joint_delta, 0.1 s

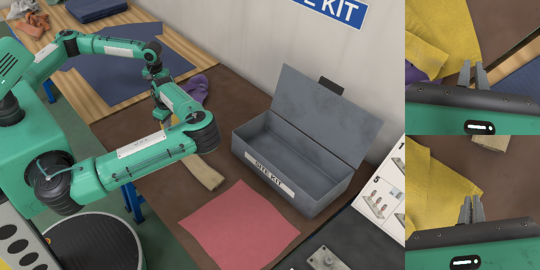R joints 103 21 -108 101 -80 73 -33, 544 -21 42, -1 3 -100, -94 -34 -1, 4. L joints 88 38 -89 91 89 -88 -93, 643 193 43, 1 -3 -100, -57 82 -3, 10. Torso joints 509. Base. Camera 48 -903 1012, 42 56 -71, 78 -62 -2

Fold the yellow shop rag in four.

R501499497497504501551509 L498500502498498500544503 B500500500
